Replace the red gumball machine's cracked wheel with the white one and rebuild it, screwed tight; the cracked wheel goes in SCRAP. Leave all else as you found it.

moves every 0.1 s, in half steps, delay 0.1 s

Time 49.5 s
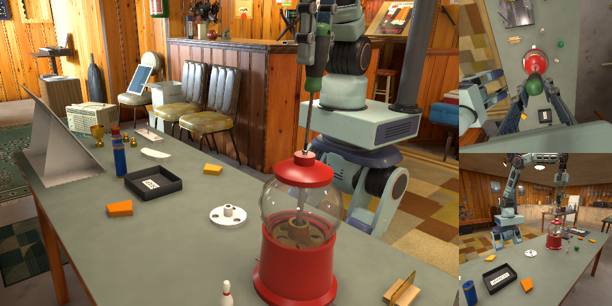C521 R535511390500600500444500417030e560443473

R500508500500458500500
hold
hold
hold
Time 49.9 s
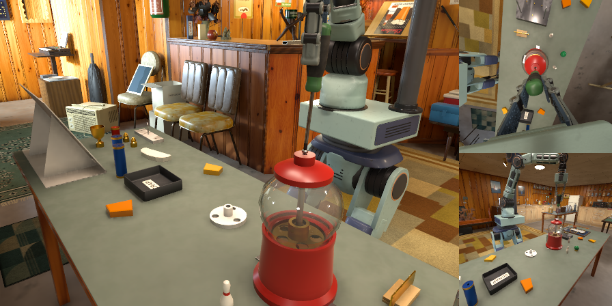C521 R535511390500600500460500408030e560443474

R499490498499504498500
R498472499499508498500
R496458501498510501500
R493458506500516500500
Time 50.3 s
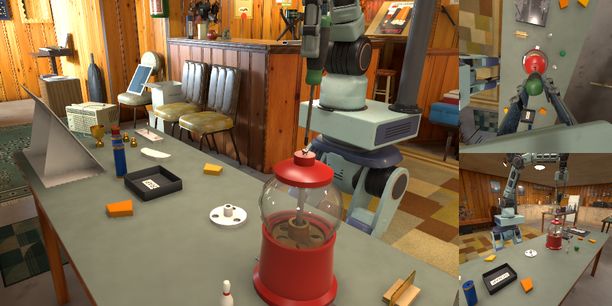C521 R534505390500600499455500410030e560443474

R480476509499532496500
R466496511496550493500
R453508517492568492500
R445510521490580494500
